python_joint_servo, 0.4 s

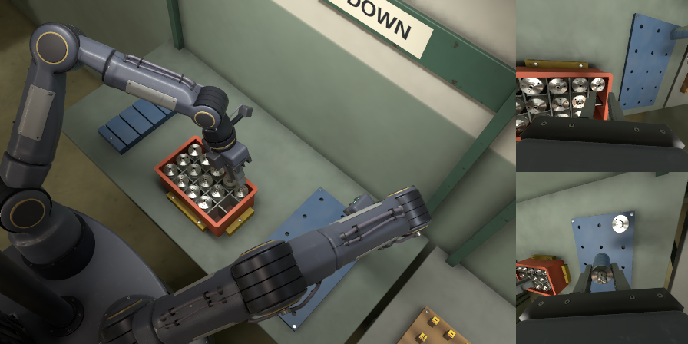R joints 14 35 -7 66 4 79 -21, 540 -345 150, 0 34 -94, 0 -94 -34, 35. L joints -2 47 44 91 -37 58 57, 455 -66 138, 0 -33 -94, 0 -94 33, 22. Torso joints 510. Base. Camera 79 -458 1138, 37 32 -87, 69 -72 3
right.servo_j([0.239, 0.618, -0.124, 1.150, 0.067, 1.376, -0.359])
right.gripper.move(0.035)
left.servo_j([-0.030, 0.816, 0.761, 1.584, -0.650, 1.008, 0.988])
left.gripper.move(0.022)
torso.move(0.510)
base.move(0.000, 0.000, 0.000)

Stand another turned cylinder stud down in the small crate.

right.servo_j([0.318, 0.557, -0.015, 1.311, 0.306, 1.385, -0.407])
right.gripper.move(0.000)
left.servo_j([0.296, 0.803, 0.963, 1.740, -0.523, 0.784, 0.797])
